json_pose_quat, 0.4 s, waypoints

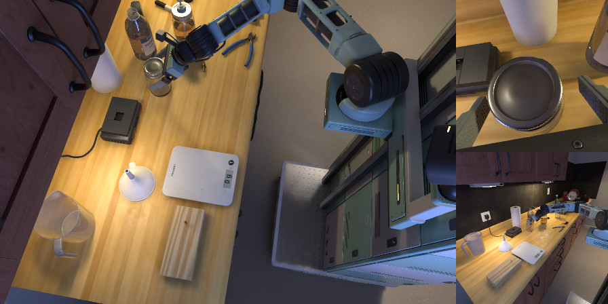R 852 -177 105, 72 7 -69, 10 -100 0, 110. Camera 511 438 1025, 6 -37 -93, -99 -17 0
{"arm": {"position": [0.852, -0.177, 0.105], "rotation": [0.018, -0.919, -0.046, -0.391], "gripper": 0.110}}

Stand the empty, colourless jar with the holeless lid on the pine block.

{"arm": {"position": [0.859, -0.176, 0.086]}}
